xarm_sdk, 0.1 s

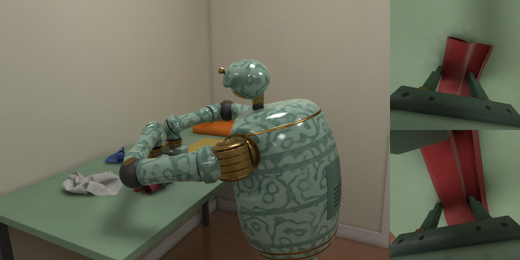R 530 -76 13, 0 -1 -100, 100 0 0, 64. L 532 56 14, -1 1 -100, 100 0 -1, 58. Base. Camera -292 1060 548, 52 -82 -24, -85 -52 -5
right.set_servo_cartesian([530.3, -76.0, 13.5, -179.8, 0.7, 89.9])
right.set_gripper_position(496)
left.set_servo_cartesian([532.1, 55.7, 14.0, -179.2, -0.3, 90.2])
left.set_gripper_position(449)
base.move(0.0, 0.0, 0.0)

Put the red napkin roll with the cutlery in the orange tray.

right.set_servo_cartesian([530.3, -76.0, 13.3, -179.8, 0.7, 89.9])
left.set_servo_cartesian([531.3, 55.7, 13.4, -179.6, 0.0, 90.2])
left.set_gripper_position(472)
